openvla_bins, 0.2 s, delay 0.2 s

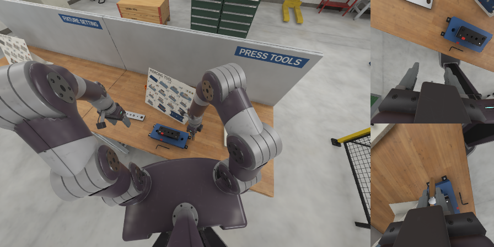R 54 58 773, 2 51 86, -52 74 -42, 19. L -330 -2 639, -1 50 87, 99 15 -8, 66. Base. Camera 866, 0 -50 -86

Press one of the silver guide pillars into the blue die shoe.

111 126 132 128 127 127 0 128 128 128 128 128 128 179 128 128 128
